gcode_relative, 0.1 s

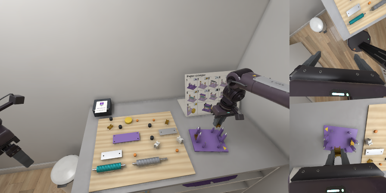R 456 -551 164, 0 0 -100, 14 99 0, 19. L 453 270 351, 0 0 -100, -71 -70 0, 110. Base. Camera 137 -29 742, 73 -25 -64, -32 -95 0

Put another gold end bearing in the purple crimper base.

T1 G91 G1 X-8.9 Y-20.2 Z-3.7 A-0.3 B0.2 C-3.8 S10.7
